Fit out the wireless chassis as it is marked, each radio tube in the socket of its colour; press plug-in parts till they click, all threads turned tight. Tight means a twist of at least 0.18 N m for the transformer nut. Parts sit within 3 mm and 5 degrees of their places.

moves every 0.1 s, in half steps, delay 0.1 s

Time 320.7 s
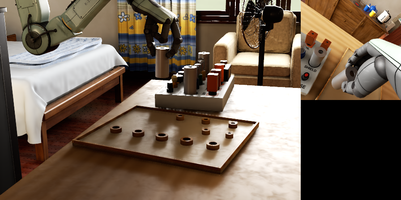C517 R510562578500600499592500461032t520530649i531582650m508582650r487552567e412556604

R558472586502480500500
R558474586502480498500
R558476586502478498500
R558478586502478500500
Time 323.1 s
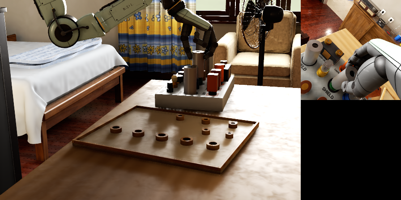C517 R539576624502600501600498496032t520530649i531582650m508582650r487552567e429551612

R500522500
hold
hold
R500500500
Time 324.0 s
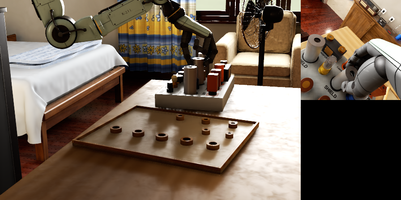C517 R539581624502600501600498496032t520530649i531582650m508582650r487552567e427552611

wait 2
Rt501510498i499495499m500495498
R500500500t500499500i500499500m500499500
Ri500501500m500501500
R500498500
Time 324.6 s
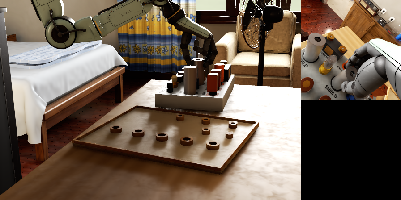C517 R539581624502600501600498496034t520529649i531582650m508582650r487552567e427552611

Rt500501500i500501500m500501500
R500494500t500499500i500501500m500501500
R500482500t500496500i500505500m500505500r500500501
R500468500t500499500i500502500m500502500r500498503
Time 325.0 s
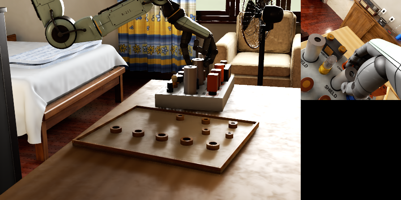C517 R539580624502600501600498496038t520527649i532584650m508584650r487552567e427552611

R494454499t500497500i500503500m500504500r500498505
R487444498t500495500i499505500m500505500r500499506
R469442496t500491500i499508500m500508500r500499507
R450446494t500490500i500510500m500510500r500499506
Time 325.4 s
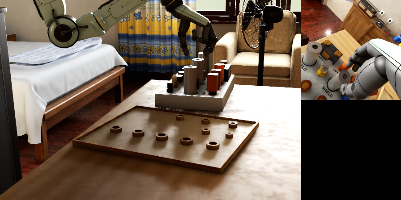C517 R537570624503600501600497496049t519522649i531590650m508590650r487550574e429551612

R437460492t500489500i500511500m500510500r500499504
R433476493t500489500i500511500m500511500r500499502
R438488494t500490500i500510500m500510500
R446494494r500500501
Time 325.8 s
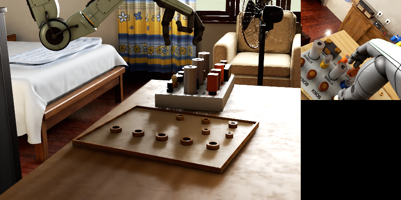C517 R523562622503600501600497496076t519509649i531604650m508604650r487549579e422553611

R456498494
R466500494
R483500497
hold
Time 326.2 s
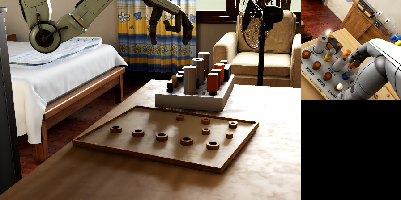C517 R515561621503600501600497496085t519504649i531608650m508608650r487549579e414555610

hold
hold
hold
R498500500
hold
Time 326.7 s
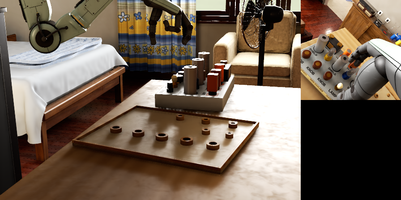C517 R515561621502600501600498496085t519504649i531608650m508608650r487549580e414555610

hold
hold
hold
hold
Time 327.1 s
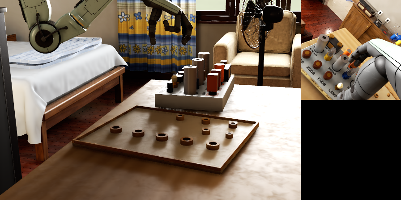C517 R514561621502600501600498496085t519504649i531608650m508608650r487549580e414555610

hold
hold
hold
hold
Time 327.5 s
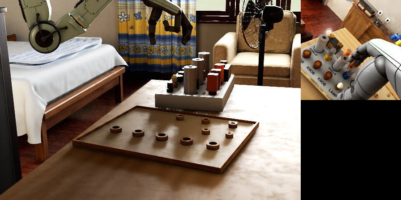C517 R514561621502600501600498496085t519504649i531608650m508608650r487549580e414555610

done
